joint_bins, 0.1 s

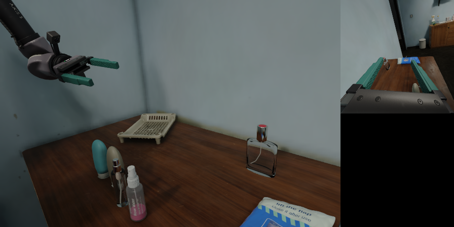R joints -18 54 -19 108 -89 90 -30, 696 -297 1038, -24 -96 -15, -90 28 -34, 80. Camera 267 -607 1069, 91 30 -29, 29 -95 -8

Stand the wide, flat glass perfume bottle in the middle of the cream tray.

137 130 128 120 130 120 121 255
